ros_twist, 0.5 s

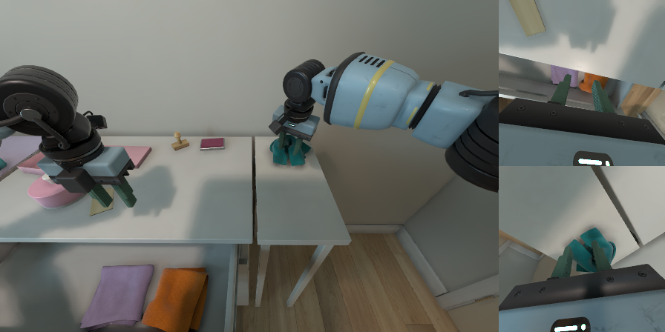R 672 -121 911, 18 -1 -98, 51 86 9, 36. L 451 268 942, 1 1 -100, 0 -100 -1, 40. Base. Head 0 42. Camera 221 0 1243, 74 0 -67, 0 -100 0

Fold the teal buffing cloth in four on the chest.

right_twist: {linear: {x: 0.033, y: 0.031, z: -0.025}, angular: {x: -0.09, y: -0.05, z: 0.54}}
right_gripper: {position: 0.036}
left_twist: {linear: {x: 0.000, y: 0.000, z: 0.000}, angular: {x: 0.00, y: 0.00, z: 0.00}}
left_gripper: {position: 0.040}
cmd_vel: {linear: {x: 0.000, y: 0.000}, angular: {z: 0.000}}
head: {pan: 0.00, tilt: 0.00}
